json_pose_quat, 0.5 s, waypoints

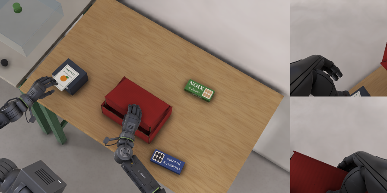R 580 2 139, 65 48 -58, 68 -2 74, 39, tips 14 11 104, 18 62 105, 4 64 105, -11 72 102, -23 70 92. L 492 330 144, 77 -24 -59, -59 7 -80, 31, tips 13 -18 104, 17 -61 105, 4 -62 105, -11 -62 102, -23 -63 92. Base. Camera -5 -433 1905, 35 21 -91, 55 -84 1
{"right": {"position": [0.580, 0.002, 0.139], "rotation": [0.114, 0.561, 0.691, 0.441], "gripper": 0.039, "thumb": [0.014, 0.011, 0.104], "index": [0.018, 0.062, 0.105], "middle": [0.004, 0.064, 0.105], "ring": [-0.011, 0.072, 0.102], "little": [-0.023, 0.070, 0.092]}, "left": {"position": [0.492, 0.330, 0.144], "rotation": [0.247, -0.566, 0.690, -0.379], "gripper": 0.031, "thumb": [0.013, -0.018, 0.104], "index": [0.017, -0.061, 0.105], "middle": [0.004, -0.062, 0.105], "ring": [-0.011, -0.062, 0.102], "little": [-0.023, -0.063, 0.092]}, "base": [0.000, 0.000, 0.000]}

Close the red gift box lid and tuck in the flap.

{"right": {"position": [0.576, 0.003, 0.127], "rotation": [0.143, 0.543, 0.688, 0.460], "gripper": 0.024, "thumb": [0.013, 0.016, 0.104], "index": [0.018, 0.058, 0.104], "middle": [0.004, 0.061, 0.104], "ring": [-0.011, 0.073, 0.102]}, "left": {"position": [0.471, 0.364, 0.137], "rotation": [0.319, -0.579, 0.655, -0.366], "middle": [0.004, -0.061, 0.105]}}
